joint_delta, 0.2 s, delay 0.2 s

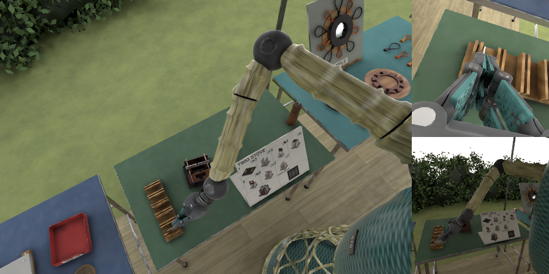R joints 99 22 45 112 5 26 99, 690 103 61, 42 61 -68, 82 -57 0, 0. Torso joints 632. Base. Camera 438 225 1042, 29 -44 -85, -89 -44 -7

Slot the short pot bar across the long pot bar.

R579513480545535499522499 T502
